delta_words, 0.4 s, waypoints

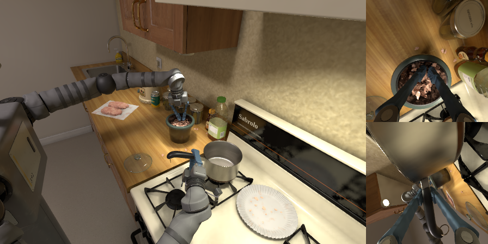R 59 553 597, 3 6 100, -30 95 -5, 11. L 5 585 933, 15 98 12, 99 -14 -9, 6. Camera 704, 1 55 84, 100 -2 0

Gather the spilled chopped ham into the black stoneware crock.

R up 1 tipright 1 close 10 L left 16 up 44 away 11 tipnear 5 ccw 6 open 20
